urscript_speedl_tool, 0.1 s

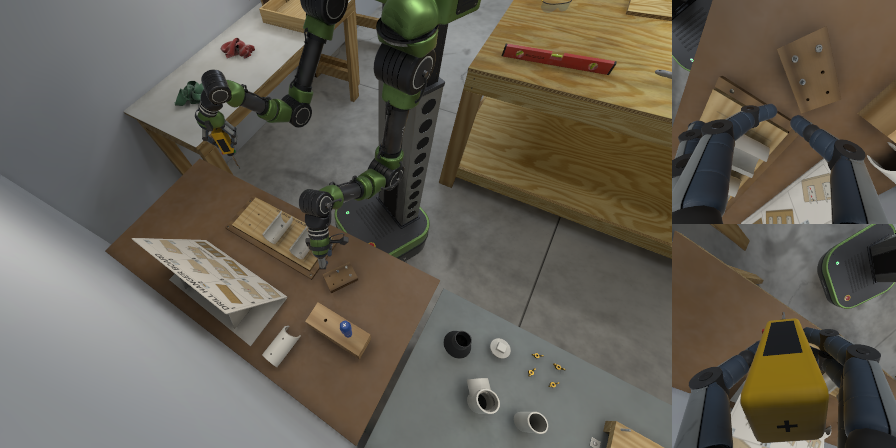R -502 814 851, 1 100 1, 99 -1 11, 35, tips 0 -26 144, 12 26 146, -12 27 146. L -144 963 442, 0 100 2, -5 2 -100, 52, tips 0 16 146, 12 -16 147, -12 -90 138. Base. Camera 1907, -10 86 51, 99 11 0

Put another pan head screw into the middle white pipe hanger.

speedl(in_tool([0.000, 0.000, 0.000, 0.00, 0.00, 0.00]), a=5) # right
rq_move(214) # right
set_thumb([0.000, 0.000, 0.000]) # right
set_index([0.000, 0.000, 0.000]) # right
set_middle([0.000, 0.000, 0.000]) # right
speedl(in_tool([0.034, 0.028, 0.053, 0.00, 0.00, 0.00]), a=5) # left
rq_move(150) # left
set_thumb([0.000, 0.000, 0.000]) # left
set_index([0.000, 0.000, 0.000]) # left
set_middle([0.000, 0.000, 0.000]) # left
set_base([0.000, 0.000, 0.00])
